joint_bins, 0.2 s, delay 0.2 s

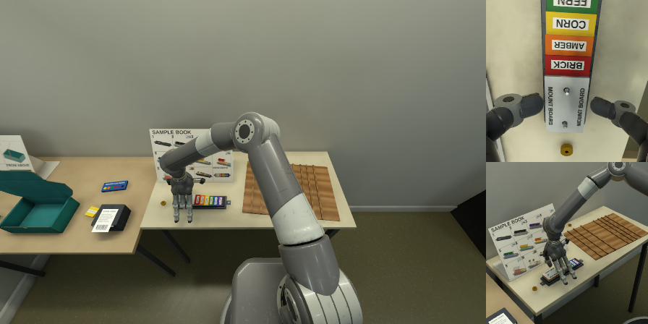R joints -16 65 43 86 144 -60 93, 502 431 55, 0 0 -100, -100 0 0, 54, tips 0 -39 162, 30 122 160, 0 38 164, -30 121 160. Torso joints 885. Base. Camera 18 158 901, 65 0 -76, 1 -100 0

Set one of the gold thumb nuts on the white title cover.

114 139 132 107 127 117 131 90 128 128 128 128 128 128 128 128 128 128 128 128 128 128 128 128
